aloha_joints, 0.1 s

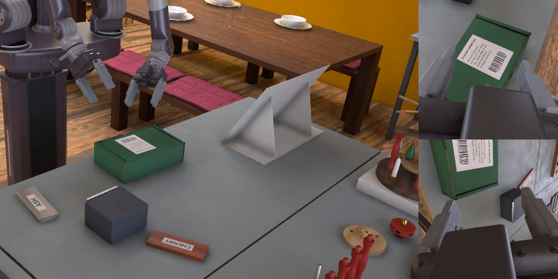R joints -21 -15 60 118 15 -28 -96, 410 -81 220, 70 14 -70, 69 14 71, 85. L joints 0 15 53 96 -70 -49 1, 466 32 185, 43 -70 -57, -90 -35 -25, 85. Torso joints 779. Base. Camera 1636 -945 845, -59 67 -45, 70 70 12
[0.000, 0.263, 0.929, 1.670, -1.220, -0.847, 0.012, 0.90, -0.371, -0.270, 1.043, 2.062, 0.257, -0.489, -1.680, 0.91, 0.779, 0.000, 0.000, 0.000]

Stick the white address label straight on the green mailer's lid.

[0.051, 0.212, 0.878, 1.727, -1.322, -0.851, 0.078, 0.96, -0.371, -0.270, 1.042, 2.062, 0.259, -0.489, -1.681, 0.91, 0.779, 0.000, 0.000, 0.000]
